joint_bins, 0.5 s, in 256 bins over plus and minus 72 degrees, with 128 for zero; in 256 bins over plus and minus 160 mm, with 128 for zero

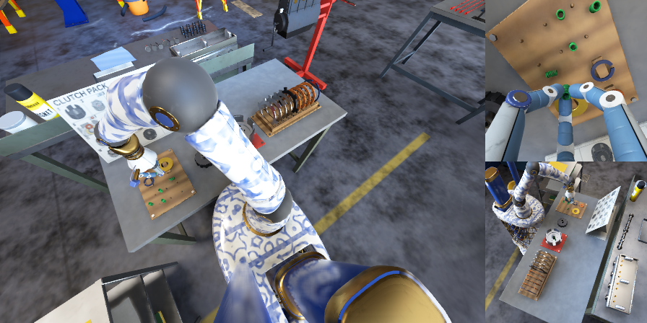R joints -38 26 6 105 -2 49 8, 387 308 98, -1 1 -100, 80 61 0, 7, tips 0 -12 146, 10 7 146, -10 4 146. Torso joints 534. Base. Camera -3 122 689, 42 -21 -88, -45 -89 0

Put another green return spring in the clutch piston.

151 107 125 145 136 130 97 0 128 128 128 128 127 128 129 129 128 128 128 128 128
